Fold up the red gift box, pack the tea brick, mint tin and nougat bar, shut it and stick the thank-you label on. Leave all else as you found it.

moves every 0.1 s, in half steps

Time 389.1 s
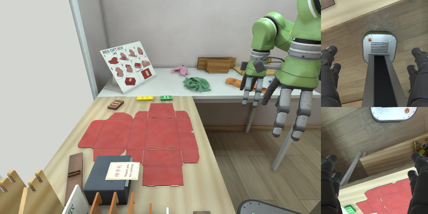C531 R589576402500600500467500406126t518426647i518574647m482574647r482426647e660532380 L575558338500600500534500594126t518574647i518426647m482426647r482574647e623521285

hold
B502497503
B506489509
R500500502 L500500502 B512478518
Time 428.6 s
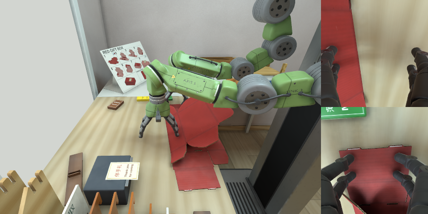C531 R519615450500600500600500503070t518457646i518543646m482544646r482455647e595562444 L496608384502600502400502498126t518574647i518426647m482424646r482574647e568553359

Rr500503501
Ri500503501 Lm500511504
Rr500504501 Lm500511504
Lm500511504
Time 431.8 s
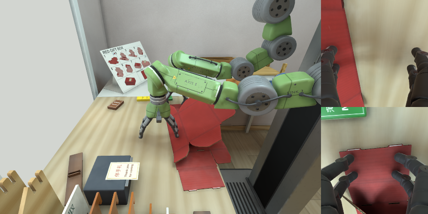C531 R519615450500600500600500503070t518457646i518543647m482541647r482459647e595562444 L496609384500600501400500498126t518574647i518426647m482423646r482574647e569554359

L502498500502500502500m500498499
Rm500494500 L500490500504500501500
Rr500503500 L494482499516500503500
Ri500497500m500495500 L489476496530500503500m500497499
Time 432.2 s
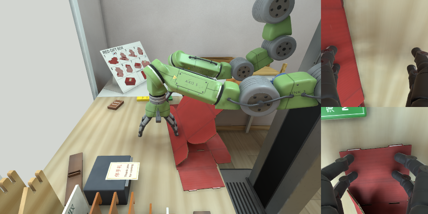C531 R519615450500600500600500503070t518457646i518543647m482541647r482459647e595562444 L496607384500600510400500498126t518574647i518426647m482424646r482574647e569553357

L485476491542500501500m500498499
Rr500502500 L479480490551498499500
Rm500496501r500502501 L469484491549498496500m500501500
Rm500497501 L461486491542498493500i500500499m500502501
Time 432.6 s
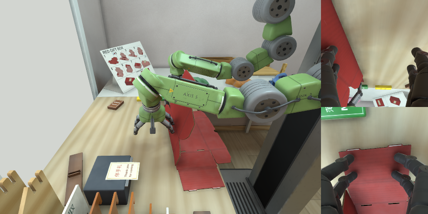C531 R519615450500600500600500503070t518457646i518543646m482541646r482458646e595562444 L490602383501590543400503498126t518574647i518426647m482424646r482574647e567553349

Ri500498501 L456488495530500491500m500502501
Rm500498501 L456490496518500491500m500502501
Rm500498501 L460480499
Rm500498501r500501501 L468468499502498498500
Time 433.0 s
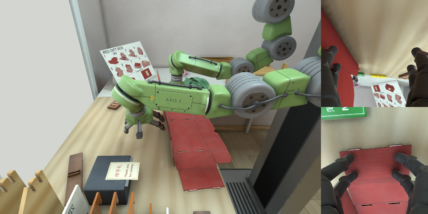C531 R519615450500600500600500503070t518457646i518543647m482541647r482459647e595561444 L482599382506584553400508498126t518574647i518426646m482426646r482574647e555547346

Rm500498501 L480466501
Rm500499501r500500501 L487472502
L494484501498500500500
Rm500500501r500499501
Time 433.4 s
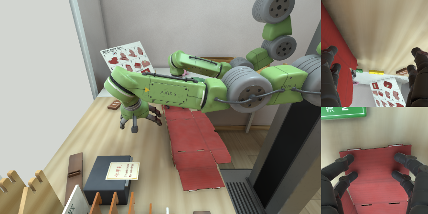C531 R519615450500600500600500502070t518457646i518543647m482541647r482459647e595562444 L479593382506584553400509498126t518574647i518426646m482426647r482574647e552543346

Ri500498500
L500500502
Rm500501501 L500498500
Rr500498501 L500498488496494497500
Rm500502501r500498500 L499496469491488494500
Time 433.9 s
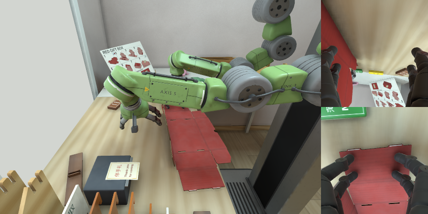C531 R519615450500600500600500502070t518457646i518543647m482541647r482459647e595562444 L479593381506585552401509496126t518574647i518426646m482426647r482574647e552543346

Ri500497500r500497500 L498494441481478493500
L496490414471466489500
Rm500503501 L497486400467458490500
Rr500497501 L498486396465456490500
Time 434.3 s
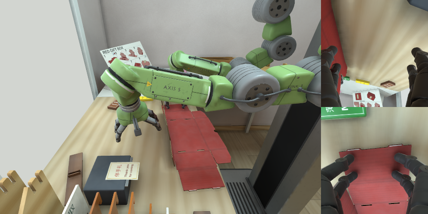C531 R519615450500600500600500502070t518457646i518543647m482541646r482458646e595561444 L478591364501593537405513471126t518574647i518426646m482426647r482574647e554541343

L502488395465450490500
Rm500504501r500496501 L505490397465444490500e510496488
L515492403465436490500e514502490
Rm500505501 L523492411465428490500
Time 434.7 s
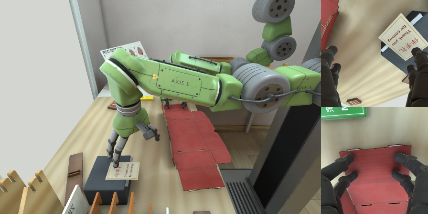C531 R519615450500600500600500502070t518457646i518543646m482541646r482458646e595562444 L479589343498599516422508438126t518574647i518426646m482426647r482574647e556539339

Rr500495501 L531492416465422494500
L536494419464422496500
Rm500506501 L549494437469430501500
L566498459477444504500
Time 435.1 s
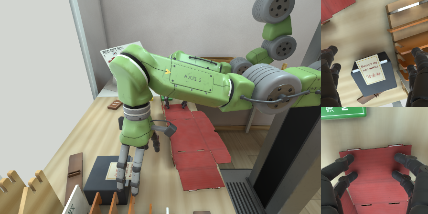C531 R519615450500600500600500502070t518457646i518543646m482541646r482458646e595561444 L487587323500599488474489404126t518574647i518426646m482426647r482574647e563540339

Rr500494501 L586502484483460505500
Rm500507501 L602502507489474504500
Rr500493501 L610504519493480503500e605530516
L612506521493482503500
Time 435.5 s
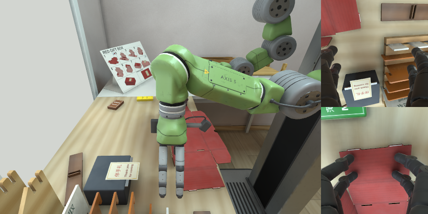C531 R519615450500600500600500502070t518457646i518543646m482541646r482458646e595562444 L505587321499598480496480402126t518574647i518426646m482426647r482574647e583545342

Rm500508501r500493501 L607508527495484503500
L598508533500486502500
Rm500509501r500492501 L574514551510490504500
L548522573518494503500
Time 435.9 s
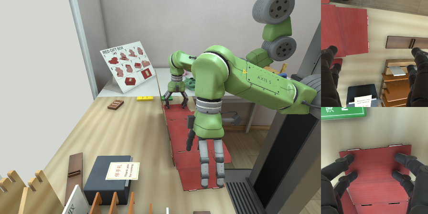C531 R519615450500600500600500502070t518457646i518543646m482541646r482458647e595562444 L528589329497598479509480403126t518574647i518426646m482426647r482574647e604548344

L523528591524498504500
Rm500510501r500492501 L504532604526500504500
L494538608521500506500
Rm500511501 L484542607515502505500
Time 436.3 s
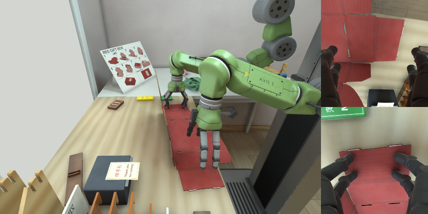C531 R519615450500600500600500502070t518457646i518543646m482541646r482458647e595562444 L530596350493600494511495401126t518574647i518426646m482426647r482574647e609550345

R504512499 L475544597510502504500
R504502499 L471550588505500505500
R511480494502500502500i500500501m500510500 L470554566
R519454485501500506500i500502500r500494500 L473556540
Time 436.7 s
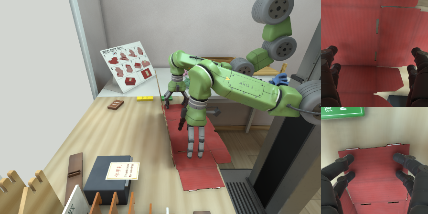C531 R520613450499600500600501502068t518457646i518541647m482551647r482452648e597562444 L524606368490599498512499401126t518574647i518426646m482426647r482574647e604554347

R536448466499498516500m500495499r500503499 L482550519
R560460445498494524500m500492499r500506499 L490544509502502502500
R579474432497492530500m500492500 L497536504
R586484425498494534500 L502524500
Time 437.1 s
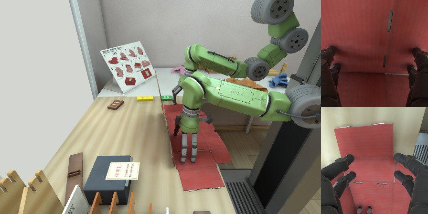C531 R531604439483598499598517505070t518457646i518543647m482545646r482455647e616561443 L521615371490599499511500401126t519575647i518426646m482426647r482574647e601557348

R586492423498494536500r500502500 L504520501
R582496425496492536500r500501500 L502522500t500499500
R572502433496494536500 Li500500501
R560508445496498534500 Li500500501
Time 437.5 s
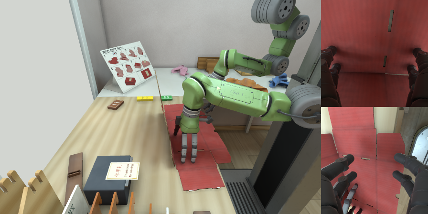C531 R546603425460592497591540509070t518457646i518543647m482543647r482457647e643559458 L521615371489599499511500401126t518575646i518426646m482426647r482574647e600557348

R553512452496498534500e516486574 Lt500498501e504546499
R548516457497498532500
R546518459496500534500 Lt500497501
R541516460496498534500
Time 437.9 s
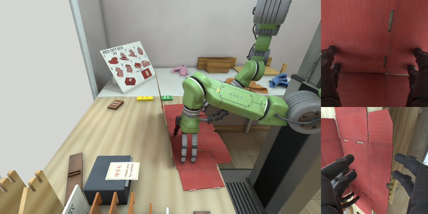C531 R557605416439579495578562509070t518457646i518543647m482543647r482457647e633557486 L521615371489599499511500401126t518576646i518426647m482426647r482574647e600562348

R535516463495498528500 Lt500496501
R530512469496500524500 Lt500496502
R520508479498500514500
Lt500495502
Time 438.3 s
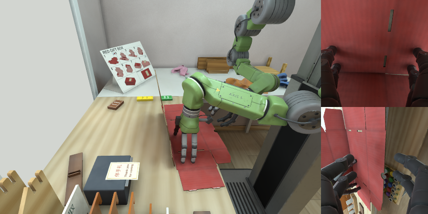C531 R564607409423564492564577507070t518457646i518543647m482543647r482457647e608559490 L521615371490599499511500401126t519576646i518426647m482426647r482574647e600562348

Li500501501
Lt499495502
hold
Lt499495502
Lt499494502i500502500
